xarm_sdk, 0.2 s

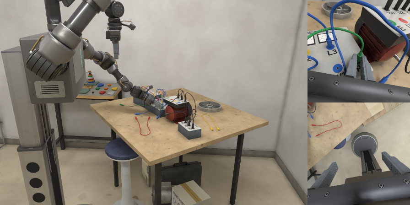R 308 52 524, 0 0 -100, 0 -100 0, 110. L 592 498 80, 86 -14 -49, -16 -99 0, 10. Base. Camera 366 -1183 709, 10 94 -34, 99 -10 0
right.set_servo_cartesian([308.2, 52.2, 524.3, -179.9, -0.2, 0.1])
right.set_gripper_position(850)
left.set_servo_cartesian([592.1, 498.4, 80.0, -179.7, -60.5, -9.3])
left.set_gripper_position(81)
base.move(0.0, 0.0, 0.0)

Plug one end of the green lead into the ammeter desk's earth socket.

right.set_servo_cartesian([311.8, 54.5, 523.7, -180.0, 0.0, 0.1])
left.set_servo_cartesian([592.4, 498.6, 79.6, -180.0, -58.5, -9.1])
left.set_gripper_position(197)
